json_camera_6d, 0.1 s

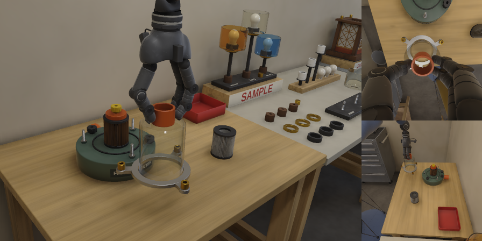R -38 -21 758, -6 90 43, 80 -21 56, 42, tips 0 -33 176, 15 33 178, -15 30 177. Camera 1345, 7 -90 -43
{"arm": {"position": [-0.038, -0.021, 0.758], "rotation": [-0.590, -0.378, 0.713, 0.805, -0.210, 0.555], "gripper": 0.042, "thumb": [0.000, -0.033, 0.176], "index": [0.015, 0.033, 0.178], "middle": [-0.015, 0.030, 0.177]}}

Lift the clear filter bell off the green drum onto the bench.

{"arm": {"position": [-0.036, 0.032, 0.774], "rotation": [-0.592, -0.373, 0.715, 0.804, -0.208, 0.557], "gripper": 0.027, "thumb": [0.000, -0.008, 0.168], "index": [0.015, 0.012, 0.172], "middle": [-0.015, 0.013, 0.172]}}
